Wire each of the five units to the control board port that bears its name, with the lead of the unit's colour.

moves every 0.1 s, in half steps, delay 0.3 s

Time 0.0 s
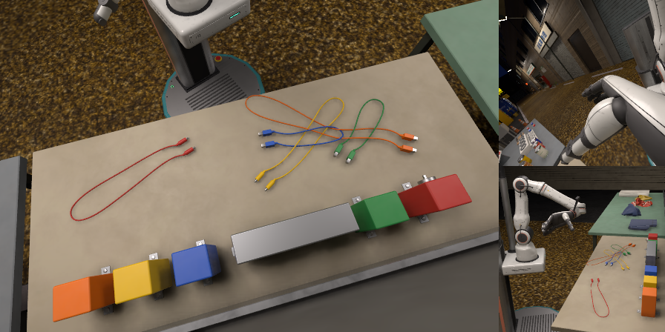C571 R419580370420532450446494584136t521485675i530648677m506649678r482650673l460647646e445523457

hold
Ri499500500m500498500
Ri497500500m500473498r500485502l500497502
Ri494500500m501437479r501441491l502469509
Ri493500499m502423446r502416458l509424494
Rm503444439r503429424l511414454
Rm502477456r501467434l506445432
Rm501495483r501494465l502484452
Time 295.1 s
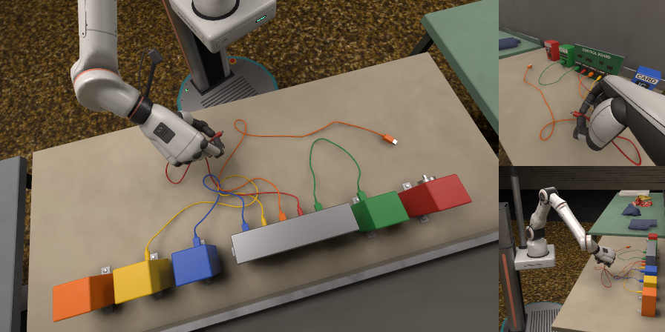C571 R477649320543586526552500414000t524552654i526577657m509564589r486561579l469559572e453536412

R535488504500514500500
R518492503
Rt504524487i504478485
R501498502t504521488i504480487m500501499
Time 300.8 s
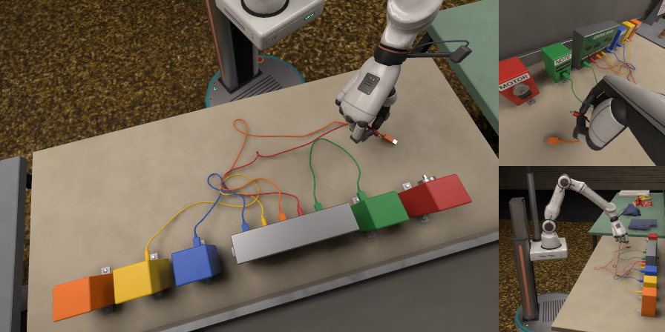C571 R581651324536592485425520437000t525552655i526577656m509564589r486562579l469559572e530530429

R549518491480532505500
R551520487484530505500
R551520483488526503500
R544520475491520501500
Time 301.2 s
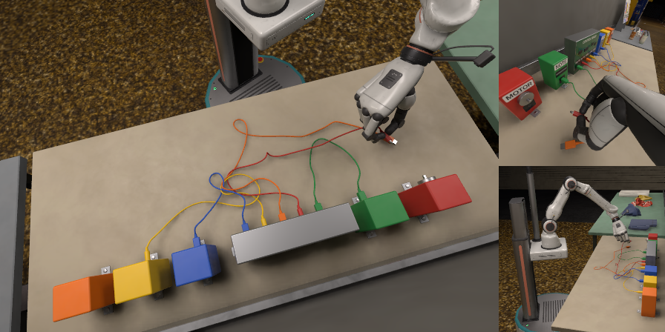C571 R590654322524590464411506454000t525552655i526577656m509564589r486562579l469559572e543536424

R527516472497510499500
R514510473
R504504483
Ri505477485
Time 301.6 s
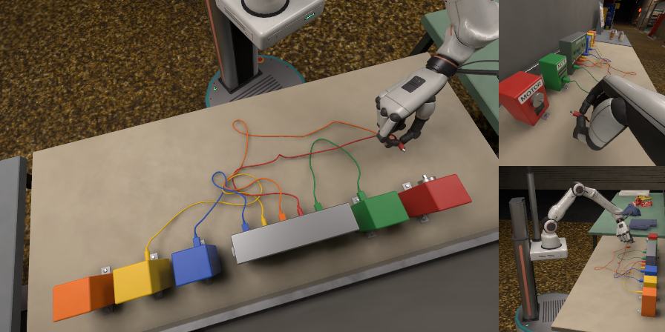C571 R601659316513587452403500474000t525552655i526577656m509564589r486562579l469559572e558550416

Rt504521488i504481489m500501499r500500499l500501500
Rt503517490i503485491m500501498r500501498l500501499
Rt503513493i502489494
Rt503512494i502490495
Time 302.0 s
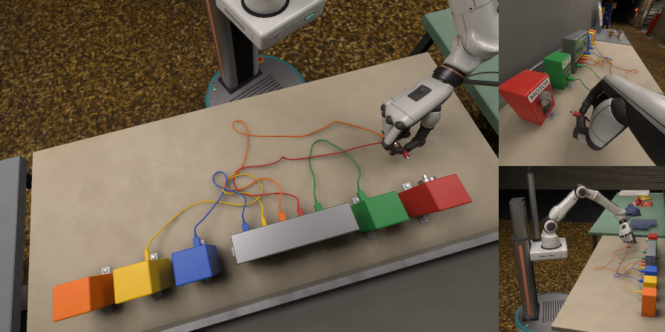C571 R602660313513587452403500474000t525552655i526577656m509564589r486562579l469559572e559552414

R496496500m500500501r499500500l501499501
R494496499
R496498500
hold
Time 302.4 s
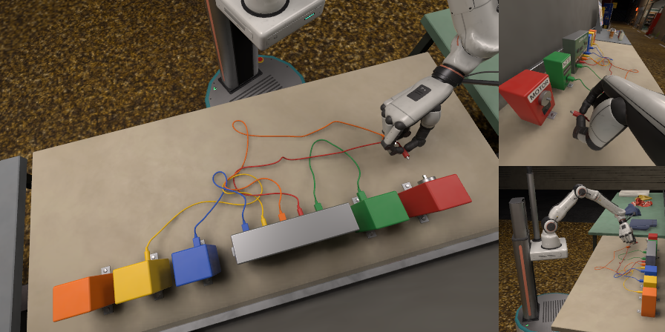C571 R602660313513587452403500474000t525552655i526577656m509565587r486562578l468560571e559552414

R498498501
hold
R500502493501502502500m500499501
R505510481504502502500r500499500
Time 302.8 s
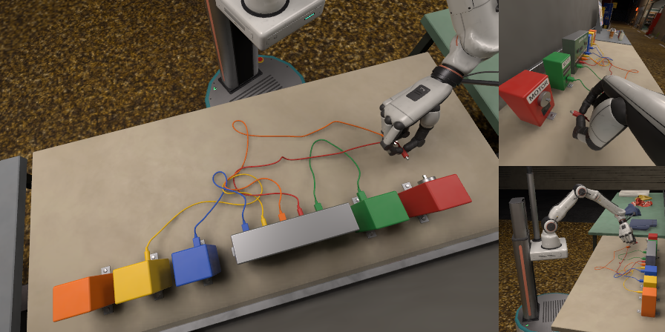C571 R602660313513587452403500474000t526552655i527577657m509565588r485562579l468560571e559552414

R509516466508502502500
R514516454514504503500t502514492i502488493
R513510452513504502500t503516491i503485491
R511504458507502500500t503519489i503483489
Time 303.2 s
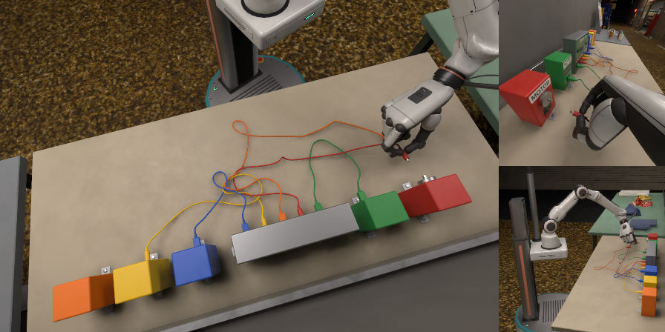C571 R603662310511588454403500475000t525552655i527577657m509564589r485561579l468559572e561556411

R507500465503500501500t503522487i502480487
R504498476t504524485i500477484
R502498487499498498500t504522487i501479486r500501500
Rt504517491i502483490m500501498r500502498l500501499
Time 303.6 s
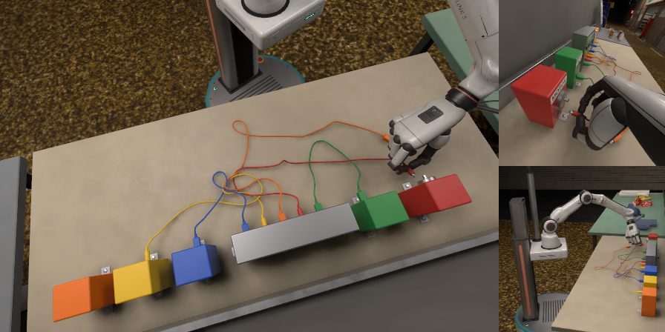C571 R605664300509592461403500477000t526552655i530577657m509564589r485561579l468559572e564567404

Rt503513493i502488493m500501497
Rt503511494i502490494m500501498
Ri502490494m500500501r500499500l501500501
Rr500499501l501499501
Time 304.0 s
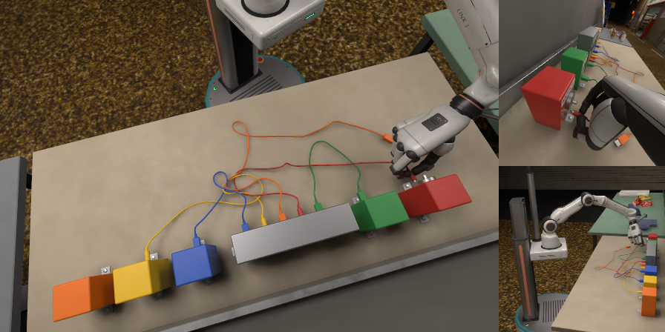C571 R606665298509592461403500477000t525552654i526577657m509564588r485562578l468560571e564568403

hold
hold
R501498497500502500500
R503500493500504500500
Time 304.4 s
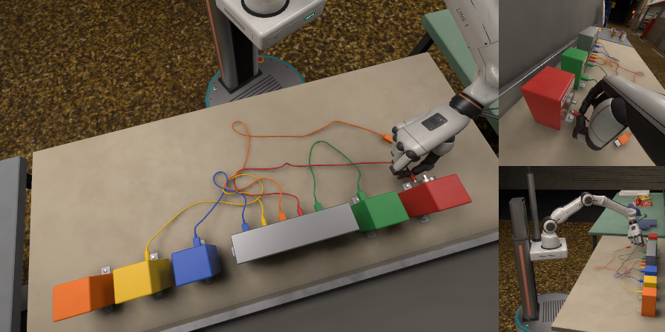C571 R606664298509592461403500477000t526552654i527577657m509565588r486561579l468560571e564568403

R502500492
R499500491
R499498491
R502498492
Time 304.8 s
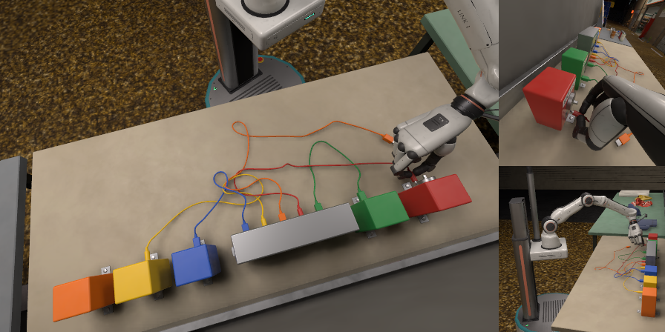C571 R607664297509592461402500478000t526552654i527577657m509565588r486561579l468559571e564569402

R501498494
Rt502514493i502487493m500499501l501500501
Rt503517491i503484491
Rt504519489i504482489
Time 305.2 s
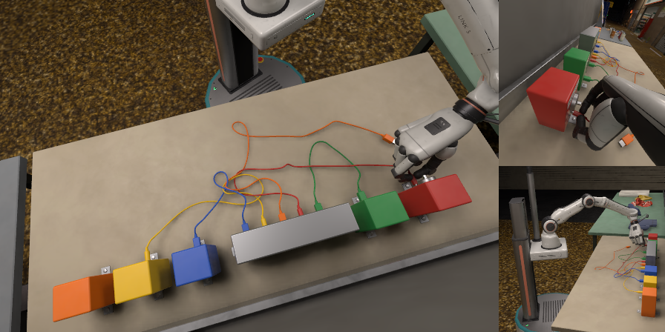C571 R607665295509592461402500478000t526552654i527578657m509565588r486561579l468559571e565572401

Rt505523487i505479486
R497496499500496500500t504526485i505477484
R496494498500494500500
R499494491500498500500
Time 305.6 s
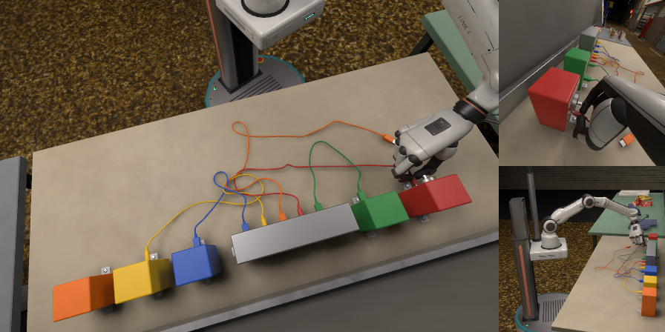C571 R607665295509592461402500478000t525552654i526577657m509564589r486561579l469559572e565572401

R502492485500506500500i505476484
R505494481500508500500
R506494480499508498500
R504494483
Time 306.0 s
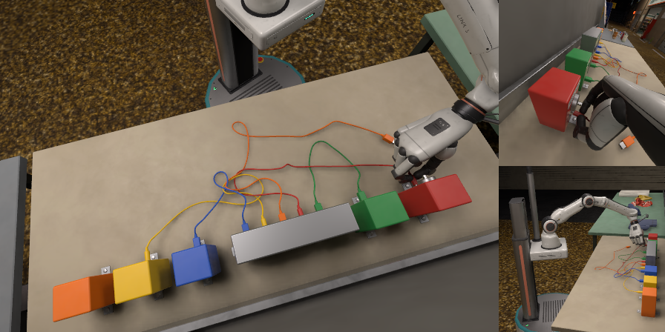C571 R607665295509592461403500476000t525552654i526578657m509564589r486561579l469559572e565571401

Rt505524486i506475483
hold
hold
R500498493498496501500
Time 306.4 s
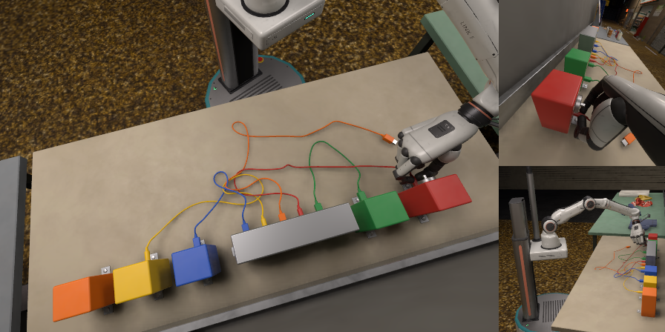C571 R607664293507592461402500482000t523553654i526578657m509564589r486561579l469559572e566576399

R499498498498494501500
R497498502500492500500
R496498505
R498498504500498500500
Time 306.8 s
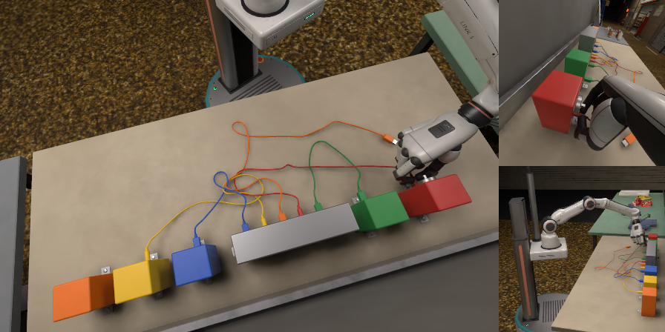C571 R607664293508592461402500480000t523552654i526578657m509564589r486561579l469559572e566574400

hold
Rt504523487i505477485
Rt503519490i504481488m500501498r500501499l500501499
Rt502513493i503487492
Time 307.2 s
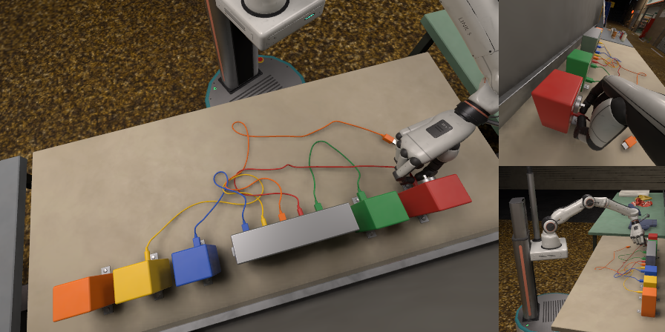C571 R607664293509592461403500477000t524552654i526578657m509564589r486561579l469559572e565572400

Rt501504498i501495498m500500499r500500499l501500500
Rt499500500i499500500m500499502r500499500l500499501
R498500501t499499500i499501500m500499502
Rt499498500i499502500
Rt500497500i500502500l501500500
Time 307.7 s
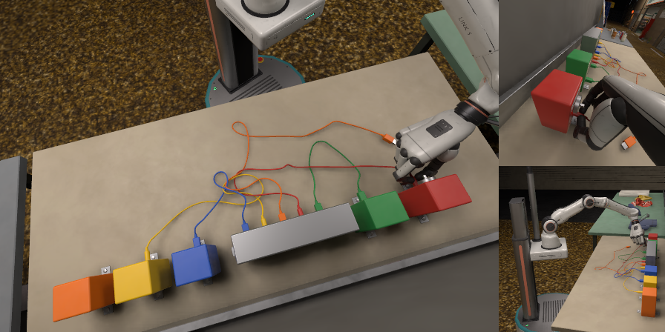C571 R607664293509592461403500477000t524552655i526578657m510564588r486561579l468560571e565572401

Rt500494500i499507500m500499502r500499502l501500502
Rt500489500i498514499m500499508r500498506l502497504
Rt500492500m500499508r500498505l502497508
Rt500496500i499506500m499500509r500498509l501499504
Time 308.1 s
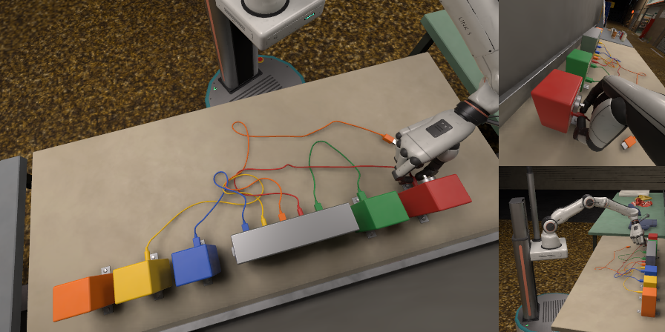C571 R607664294509592461403500477003t524548655i526582657m509563590r486561579l468559572e565572401

Rm499500508r500499506l501497504
Rm500500507r500500505l501498504
R498494504i500499500m500500503r500500503
R495476515m500500502r500500503
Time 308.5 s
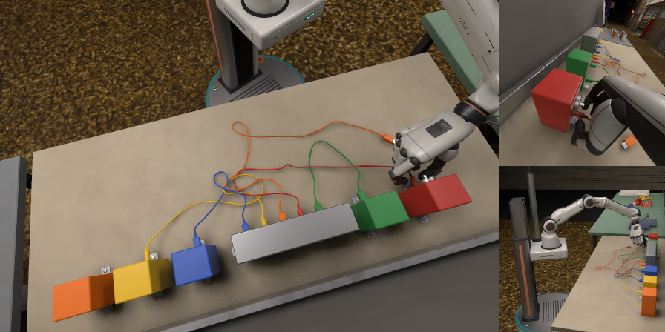C571 R607664294509592461403500477016t524541654i524593657m509562601r486558589l469556579e565572401

R491458527500498500500l500501502
R483444546499490498500r500499502
R477438559497482499500m500500501l500501502
R473446566496474500500
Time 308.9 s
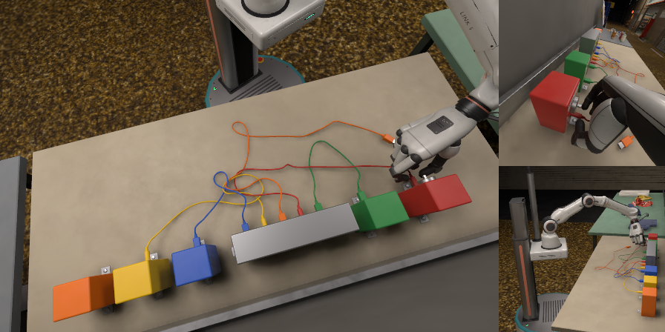C571 R607660296509592461403500477015t524541654i524593657m509562605r486558592l470555583e563567403

R469464568497470499500
R468484569496468498500
R467500572496468498500
R467516572496468498500
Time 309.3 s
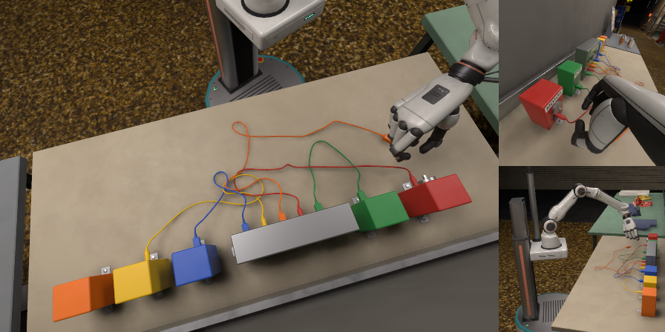C571 R602649310518590460409500459015t524541654i524593657m509561605r486557594l470556584e552545417

R469526571495466496500
R470532570498468497500
R473532566498474497500
R478526551499482498500
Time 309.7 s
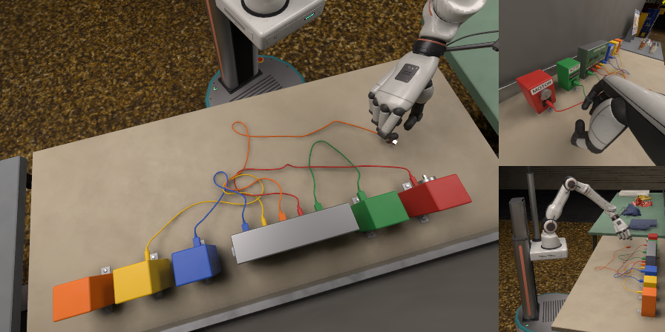C571 R596651326530588462423500437015t524541654i524593657m509561605r486557594l470556584e540533429

R484518538500490500500
R490510522500496500500
R495504508502498499500
hold
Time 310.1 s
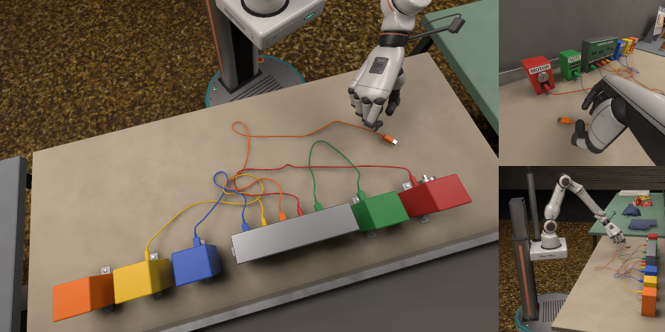C571 R592657337537587466433500426015t524541654i524593657m509561605r486557594l470556584e536530434

hold
R507506489500498500500
R516518476500494500500
R523532465500488500500
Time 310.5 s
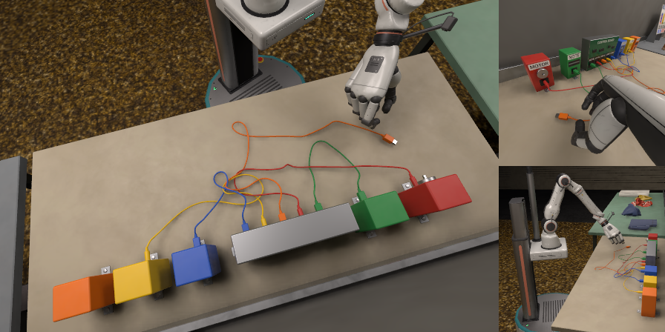C571 R592658339538587467434500425015t524541654i524593657m509561605r486557594l470556584e535529435

R527538460500484500500
R527540467500486500500
R523536476499492498500
R515528486
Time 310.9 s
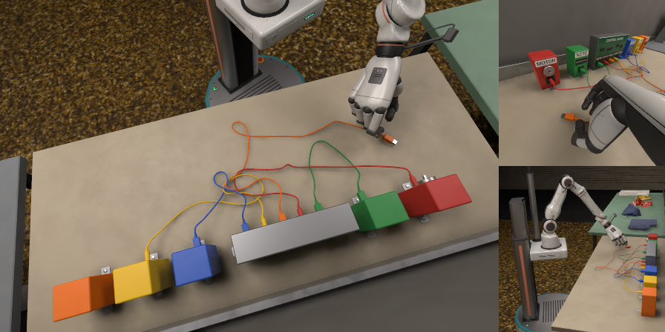C571 R597665332540587471440500420015t524541654i524593657m509561605r486557594l470556584e540533428

R507522496
R502514499
R498508501
R498504501
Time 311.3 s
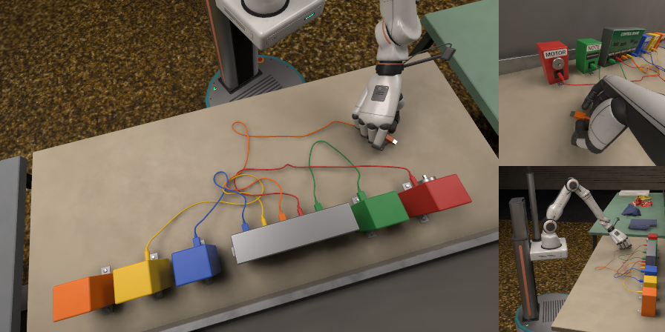C571 R601672328541587472443500418015t524541654i524593657m509561605r486557594l470556584e544538422

hold
Rt501501500
hold
Rt500502500i500497500
R497502502t500504500i501496500
R496502505
Ri500496500
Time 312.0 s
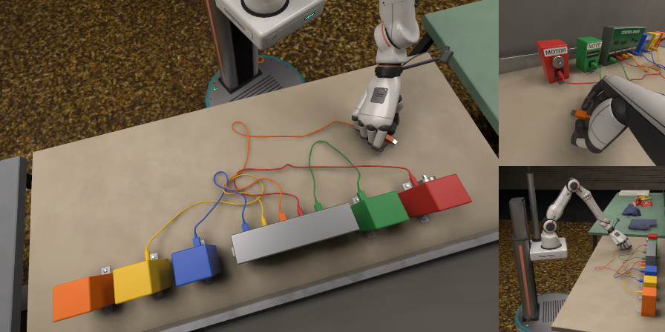C571 R601673328541586471443500418014t525542654i524592656m509561605r486557594l470556584e545538422

R497502502t499502501i500496501
Ri500496501
Rt499503500i500496500
Rt499504500i500495500
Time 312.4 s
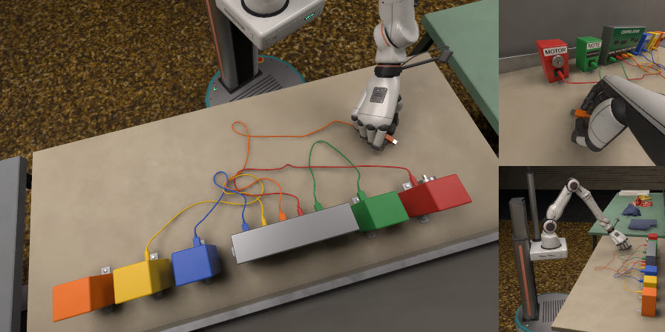C571 R601673328541586472443500418007t525545654i525587656m509562605r486557594l470556584e545538422

R497498502t499504500i500495500
R497478502t500503498i501496498
R494454501t501513493i502487492m500500496r500501497l501500497
R474432504500508500500t503521489i505480487m500499495r500500496l501501496
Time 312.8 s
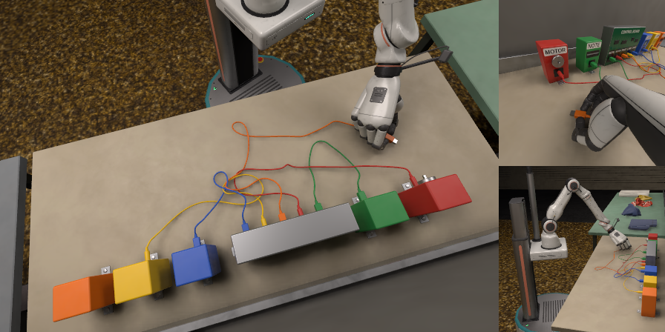C571 R601672328541587472443500418003t525548655i525583657m509562605r486557594l470556584e545538422

R452424506500518500500t503519490i504482489r500500496
R431432507500524500500t502518492i503483491m500500495r500500496l501501496
R418448508501528502500t502520491i504481490m500500495r500500496
R407462506501532502500t502522489i503478487r500500496l501501497
